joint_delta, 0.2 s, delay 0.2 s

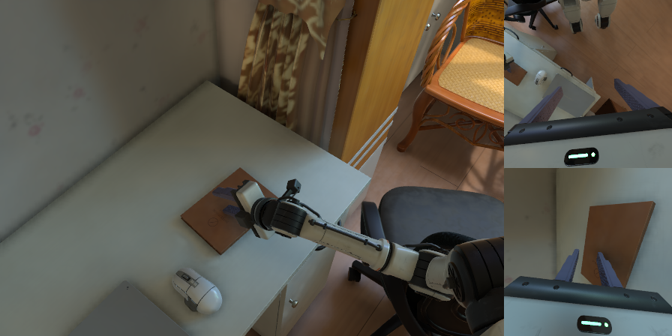R joints -13 21 32 103 -1 -55 -57, 398 -646 798, 50 -61 -61, -39 47 -79, 44. L joints 132 -7 -105 57 135 -97 62, 434 -69 1192, 0 0 -100, 0 100 0, 128. Torso joints 374. Camera 387 -19 1777, -6 -59 -80, -100 10 0

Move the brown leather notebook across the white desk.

R392402491639466511502502 L499498500498500500500500
